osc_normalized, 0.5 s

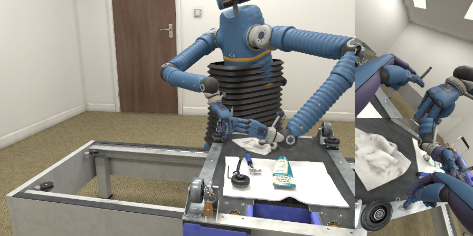R 567 452 67, 1 -13 -99, -11 99 -13, 18, tips 15 25 144, 24 58 142, 6 58 142, -8 31 70. L 599 556 168, 31 -94 10, -88 -33 -35, 0, tips 19 -31 144, 16 -52 143, 7 -37 66, -10 -36 57. Camera 1417 1496 517, -49 -83 -27, -86 51 -2

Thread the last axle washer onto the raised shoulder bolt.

[0.003, 0.004, -0.034, -0.124, -0.033, 0.532, 0.70, 0.000, 0.000, 0.000, 0.000, 0.000, 0.000, 0.000, 0.000, 0.000, 0.000, 0.000, 0.000, 0.000, 0.000, 0.000, 0.000, 0.000, 0.000, 1.00, 0.000, 0.000, 0.000, 0.000, 0.000, 0.000, 0.000, 0.000, 0.000, 0.000, 0.000, 0.000]
